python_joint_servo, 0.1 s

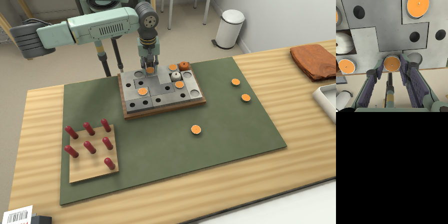R joints 30 109 -64 142 -58 90 105, 400 196 80, 0 0 -100, 20 -98 0, 36. Torso joints 617. Base. Camera 1011 282 701, -53 0 -85, -4 100 3
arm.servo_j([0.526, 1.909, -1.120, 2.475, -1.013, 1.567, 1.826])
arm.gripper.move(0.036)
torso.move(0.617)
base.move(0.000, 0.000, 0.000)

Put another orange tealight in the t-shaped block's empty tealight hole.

arm.servo_j([0.526, 1.906, -1.130, 2.481, -1.023, 1.560, 1.828])
arm.gripper.move(0.033)
